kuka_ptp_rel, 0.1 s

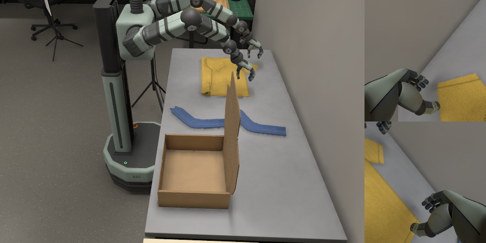R joints 124 15 35 90 34 3 -15, 614 -142 867, -1 1 -100, 100 0 -1, 45, tips 12 10 104, 18 68 105, 4 68 105, -11 68 102. L joints 112 -6 2 57 4 -18 4, 712 148 844, 0 0 -100, -100 0 0, 44, tips 12 -11 105, 18 -68 105, 4 -68 105, -10 -68 102. Torso joints 651. Base. Camera 338 -1561 1702, -3 78 -63, 100 3 0

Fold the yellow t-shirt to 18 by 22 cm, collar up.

R: PTP_REL {A1 -0.06, A2 -0.03, A3 -0.01, A4 -0.11, A5 -0.02, A6 -0.05, A7 -0.03}
R: GRIP(44.7)
L: PTP_REL {A1 -0.11, A2 0.00, A3 -0.01, A4 -0.17, A5 0.00, A6 -0.09, A7 -0.01}
L: GRIP(44.3)
